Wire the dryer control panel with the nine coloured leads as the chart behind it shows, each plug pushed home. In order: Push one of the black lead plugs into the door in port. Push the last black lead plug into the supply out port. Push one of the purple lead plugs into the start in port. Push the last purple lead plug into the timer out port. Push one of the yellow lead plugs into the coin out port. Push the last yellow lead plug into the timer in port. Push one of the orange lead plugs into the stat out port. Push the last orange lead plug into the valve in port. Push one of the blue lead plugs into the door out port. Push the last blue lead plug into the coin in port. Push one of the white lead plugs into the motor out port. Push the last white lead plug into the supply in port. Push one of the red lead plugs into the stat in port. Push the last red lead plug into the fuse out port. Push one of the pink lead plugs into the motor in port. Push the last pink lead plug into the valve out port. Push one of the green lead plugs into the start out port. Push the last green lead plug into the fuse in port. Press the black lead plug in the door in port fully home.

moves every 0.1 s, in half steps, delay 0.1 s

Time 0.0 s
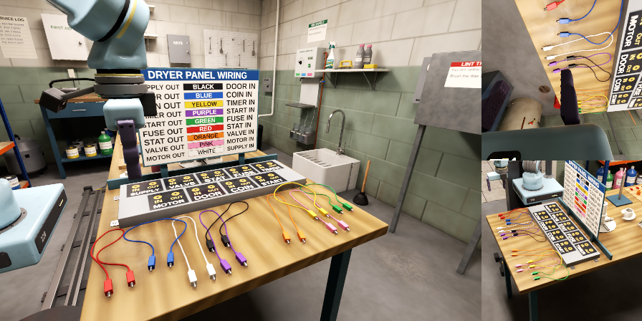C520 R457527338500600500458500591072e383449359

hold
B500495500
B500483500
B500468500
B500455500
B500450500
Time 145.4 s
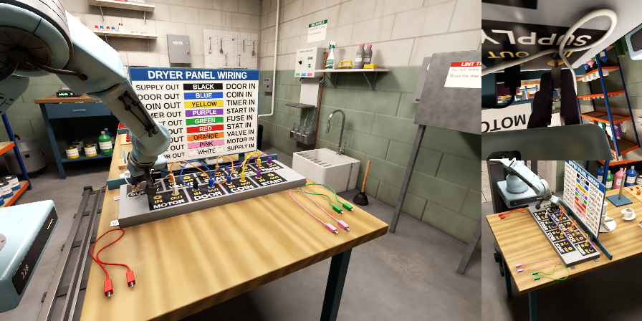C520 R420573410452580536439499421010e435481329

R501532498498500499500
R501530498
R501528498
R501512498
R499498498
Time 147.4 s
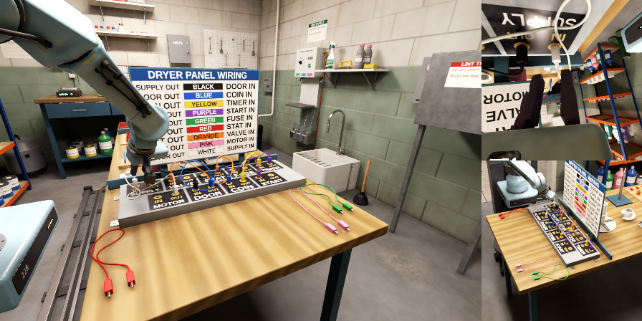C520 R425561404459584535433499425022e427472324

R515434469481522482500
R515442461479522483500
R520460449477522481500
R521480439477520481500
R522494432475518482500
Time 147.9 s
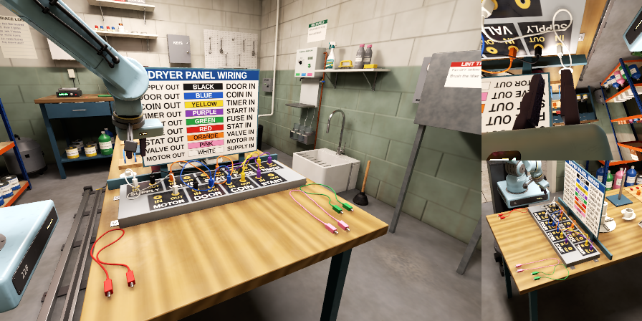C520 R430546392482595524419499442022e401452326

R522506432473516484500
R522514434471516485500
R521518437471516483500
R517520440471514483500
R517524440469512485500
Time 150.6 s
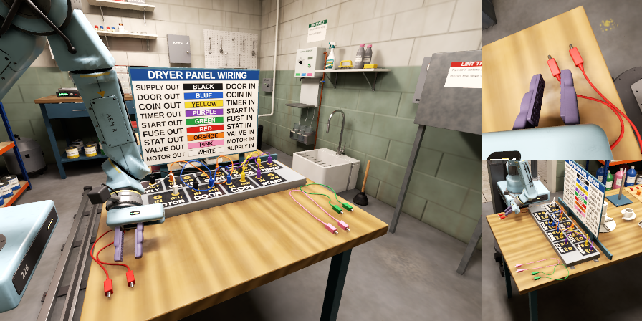C520 R446576334522559422404500473022e424468354

R510522481
R508522481
R504518484
R502510491
hold
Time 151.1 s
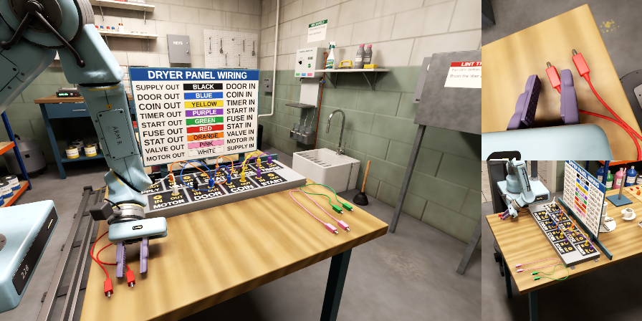C520 R448582330521559422404500474027e429473352

hold
R500500500500500500472
hold
hold
hold
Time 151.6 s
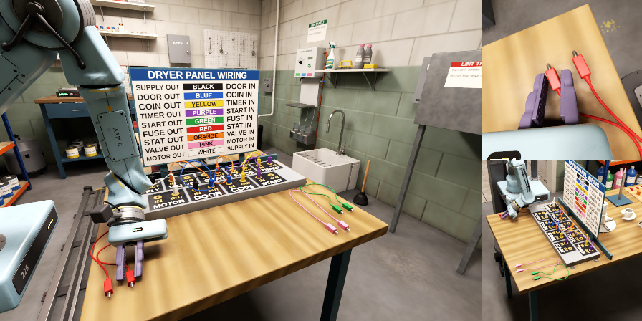C520 R448582329521559422404500474012e429473352

hold
hold
R500498500502500499500
R498490501509500502500
R499480502516500504500
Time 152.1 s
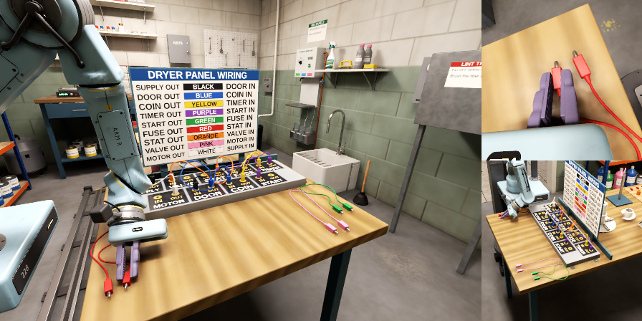C520 R448582329521560423404500473010e429473352

R499468502525500508500e452450449
R499462504529500509500e439442441
R501472502520500505500
R502490501509500502500
hold
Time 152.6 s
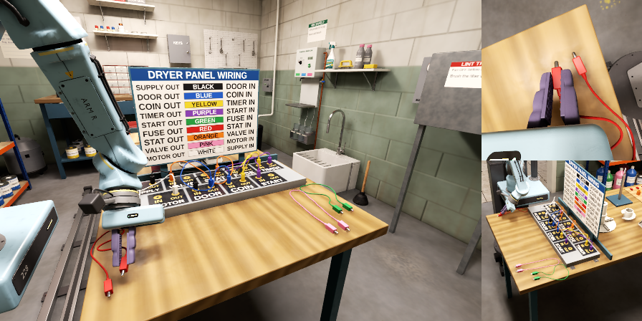C520 R448574330518574435404500473010e418462341

hold
R511478510502496499500
R523458519504492501500
R542452533509488504500
R563458546512484505500
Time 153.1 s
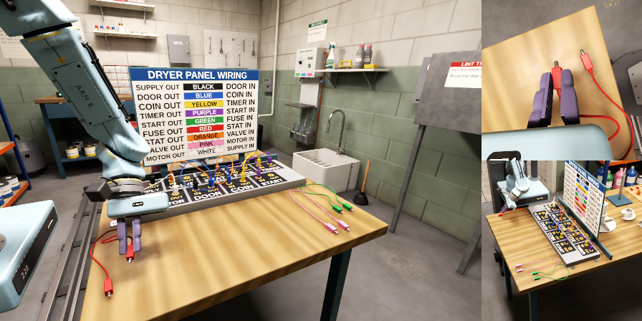C520 R452568333520576439405500469010e413458341

R574462555514484505500
R577468558516484504500
R580470562516482506500e516512492
R582472561517482508500e526518489
R580474560517482508500e529522492
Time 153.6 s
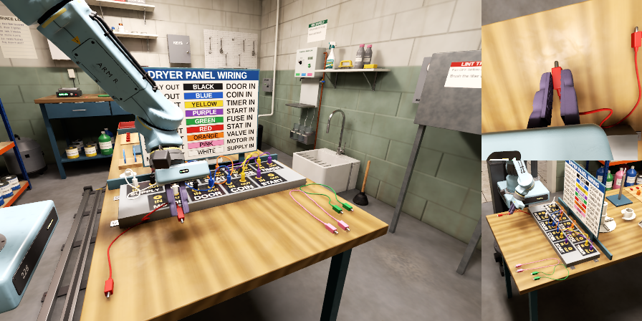C520 R472559349524585453411500454010e412458340

R577474558517482510500e533526493
R578472560520484511500e538530494
R576472561520484511500e543536497
R576474561520484511500e546544502
R573474559520486513500e550552510
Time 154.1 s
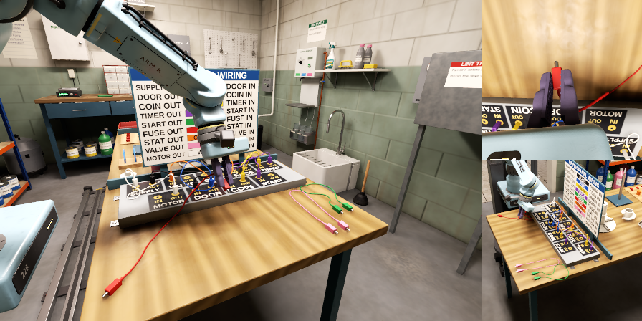C520 R494551365520594472419500441010e422465339

R572474562519486516500e555558519
R566474562519486516500
R554478565518488514500
R542484566516492514500
R529488571516492514500
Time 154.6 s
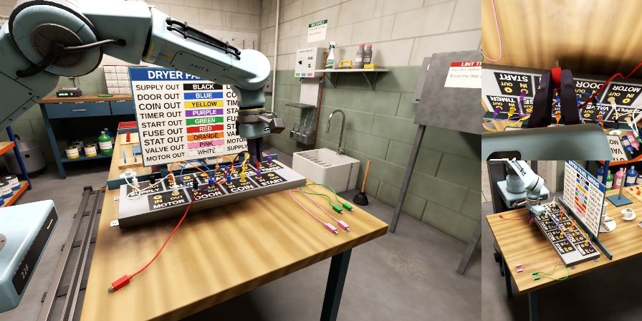C520 R511544382508599492427500432010e436481346

R511492584517490516500
R486498590519490518500
R459508587520492520500
R439516576520492522500
R427520569521492524500
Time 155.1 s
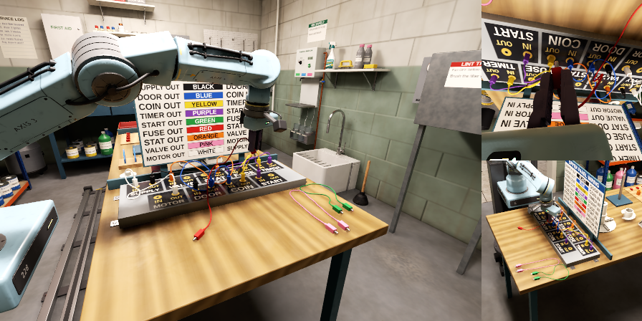C520 R508544405491599509433501426010e442494360

R420522560521494524500e500494475
R416522557521496524500e502496468
R415522553518496522500
R415526553518496522500
R422530549518498522500
